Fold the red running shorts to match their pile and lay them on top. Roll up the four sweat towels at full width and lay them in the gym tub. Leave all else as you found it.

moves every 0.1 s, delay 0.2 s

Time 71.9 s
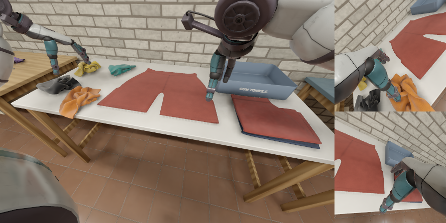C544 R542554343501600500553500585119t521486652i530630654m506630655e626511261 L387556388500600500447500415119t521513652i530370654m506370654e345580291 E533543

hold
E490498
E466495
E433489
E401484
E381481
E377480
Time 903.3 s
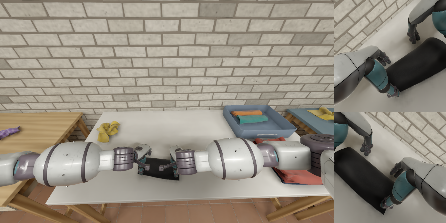C538 R510667343500600500490500599100t522497653i530618655m506618655e626585307 L465667345500600500483500402100t521503653i530382655m505382655e354581282 E500538

hold
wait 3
Rt500501500i500498500m500498500 Lt500499500m500501500
Rt500504500i500495500m500495500 Lt500496500i500503500m500504500
hold
Rt499504500i500495500m500495500 Lt500496500m500504500
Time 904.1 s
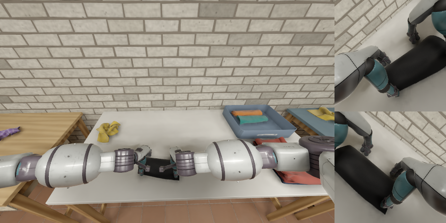C538 R510669343500600500490500599100t522497653i530618655m506618655e625586307 L465669345500600500483500402100t521502653i530382655m505382655e355582282 E500538

Rt499504500 Lt500496500i500503500m500504500
Lt500496500
Rt500501500i500498500 Li500503500
Rt500504500i500496500m500498500 Lt500499500i500499500
Rt500501500i500499500m500499500 Lt500496500i500501500m500502499
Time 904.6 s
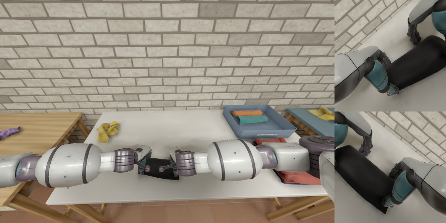C538 R510669343500600500490500599087t521504654i530611655m506611655e625586307 L465669345500600500483500402087t522496653i530387655m505388655e355582282 E500538

Rt500502500i500498500m500499500 Lt499500500m500501500
Rt500500499i500498500m500498500 Lt500499500i500500499
Rt500503500i500495500m500495500 Lt500495500i500502500m500502500
Rt500504500i500495500m500495500 Lt500498500i500501500m500503500
Rt500506500m500495500 Lt500496500i500504500m500505500
Lt500496500i500504500m500505500
Rt500501500i500498500m500499500 Li500504500
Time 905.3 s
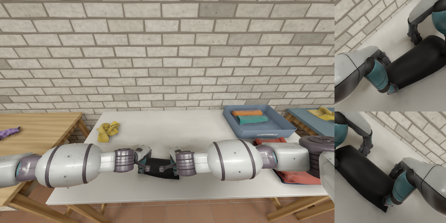C538 R510669343500600500490500599077t521508653i530604655m506606655e625586307 L465669345500600500483500402080t521491653i530389655m505391655e355582282 E500538

Rt500505500i500495500m500497500 Lt500498500i500505500
Rt500505500i500494500 Li500501500
Rt500505500 Lt500496500i500503500m500502500
Rt500503500i500497500m500497500 Lt500495500m500503500
Rt500504500i500497500m500496500 Lt500495500i500503500
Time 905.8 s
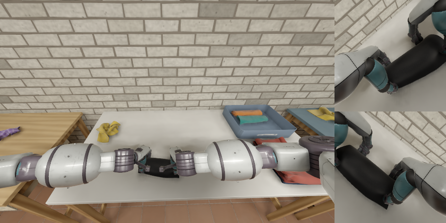C538 R510669343500600500490500599066t521514653i530599655m506602655e625586307 L465669345500600500483500402072t522488653i530395655m506396655e355582282 E500538

Rt500504500i500496500 Lt500495500i500503500m500503500
Rt500505500i500496500m500496500 Lt500496500i500504500m500504500
Rt500505499i500496499m500496499 Lt500496500
Rt500505499i500496499m500496499 Lt500496499i500504499m500504499
Rt500504500i500496500m500496500 Lt500496499i500504499m500504499
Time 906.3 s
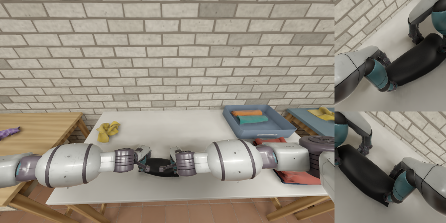C538 R510669343500600500490500599054t521521653i530593655m506596655e625586307 L465669345500600500483500402060t522481653i530399655m506401655e355582282 E500538

Ri500497500m500497500 Lt500496500i500504500m500504500
Rt500503500i500497500m500497500 Lt500497500m500503500
Rt500504500i500496500m500497500 Lt500497500i500503500m500503500
Rm500497500 Lt500496500i500503500m500503500
Rt500503500i500497500m500497500 Li500503500m500503500
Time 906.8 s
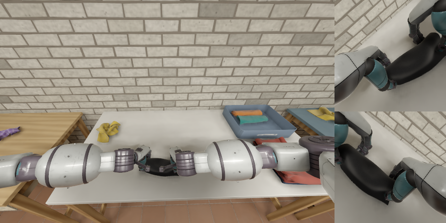C538 R510669343500600500490500599045t521525653i530589654m506592654e625586307 L465669345500600500483500402051t522476653i530404654m506406654e355582282 E500538

Rt500504500i500496500m500497500 Lt500496500i500503500m500503500
Rm500497500 Lt500496500i500503500m500503500
Rt500504500i500496500m500497500 Lt500496499i500503500m500503500
Rt500504499i500496499m500497499 Li500503500m500503500
Rt500504499m500497499 Lt500497500i500503500m500503500
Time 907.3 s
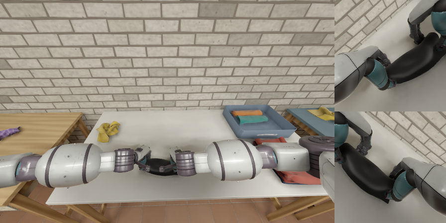C538 R510669343500600500490500599036t522530653i530584654m506587654e625586307 L465669345500600500483500402042t522472653i530408654m506410654e355582282 E500538

Ri500497500m500497500 Li500503500
Ri500498500 Lt500497500m500502500
Rt500502500 Lt499497500i500503500m500502500
Rt500503500i500498500m500499500 Lt499497500i500503500m500503500
Rm500499500 Lt500497500
Rt500503500i500498500m500498500 Lt500496499i500503499m500503500
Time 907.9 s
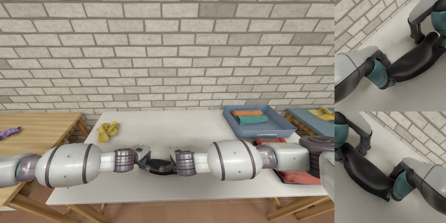C538 R510669343500600500490500599027t522534652i530579654m506583654e625586307 L465669345500600500483500402032t522467653i530413655m506415654e355582282 E500538

Rt499502500 Li500504499m500503500
Rt499501500
Rt499500500m500499500
Lt500498500
R500500500
R500499500i500500501 L500499500t500497500
R500497500t500499500 L500496500i500502500m500502500
R500494500501500500500e500495502 L500494500501500500500
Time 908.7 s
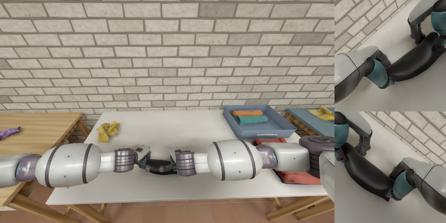C538 R510669343500600500490500599025t522534653i530578654m506581654e625586307 L465669345500600500483500402027t522464653i530416654m506418654e355582282 E500538

R500492500502500500500t500501500m500499500 L500492500502500500500t499500500
R500490500502500500500t500501500 L500490500502500500500
R500489500503500499500 L500488501503500500500
R500486502503500499500 L500486502503500500500t500501500i500499500e498493500
R500485502504500500500 L500485502504500500500
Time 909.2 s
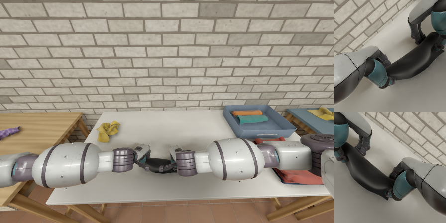C538 R510665343500600503490497599025t522534653i530578655m506580654e626585307 L465665345500600503483503402024t522463653i530418654m506420654e354581282 E500538

R501483504504500500500 L501483504504500500500
R502485504504500500500 L502485504504500500500t500501500
R501490504e501493502 L501490504
Re500496502
R500500501 L500500500
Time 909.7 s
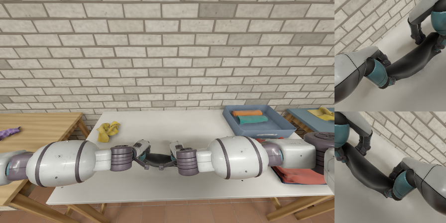C538 R510656346500599510489490599025t522534653i530578655m506580654e627583307 L465657348500599510483510402026t522465653i530417654m506420654e353579281 E500538

hold
hold
R500499500501500500500 L501499500
R501493503503499499500 L501493503502499500500
R502487507504499499500 L502486507504499500500
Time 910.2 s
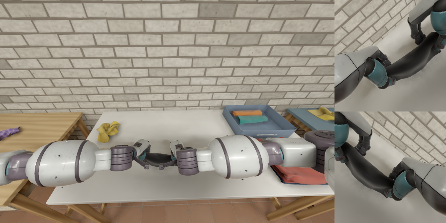C538 R510656346500599510490490599025t522534653i530578655m506580654e627581308 L465656348500599510483510402027t522465653i530417654m506420654e353579281 E500538

R503484510505499500500 L503484509505499500500
R504485511505499500500 L504485510505500500500e502496505
R504485511504499500500 L504485511505500500500e502495506
R504485512504500500500 L504485512505499500500
R504487513505500500500e503491501 L504487512504499499500
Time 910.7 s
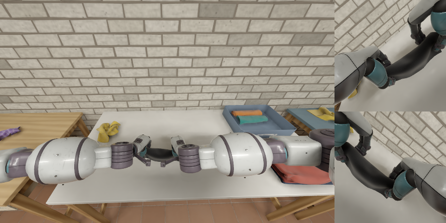C538 R512649351501598518488482598025t522534653i530578655m506580654e629579307 L467649352500598518483517403027t522466653i530417654m506420654e353578283 E500538

R504487514505499500500 L504487512505499499500
R504487514505499500500 L504487513505499500500
R504488514504500500500 L504488513504500500500
R505488515504500500500 L505488514504500500500
R505488515504499500500 L505489514504499500500
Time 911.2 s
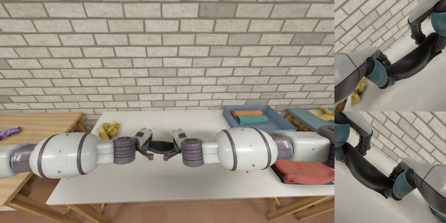C538 R514642358500597526487474596025t522534653i530578655m506580654e631575307 L469642359500597526485526404027t522466653i530417654m506420654e355577285 E500538

R505489515503499500500 L505490514504499500500e506497509
R505490516503500500500 L505490515503500500500
R505491516503500500500e503492500 L505490515503500500500
R506492516503499500500e503491500 L505491515503499500500
R506491517504499500500e503493499 L506491516504499500500
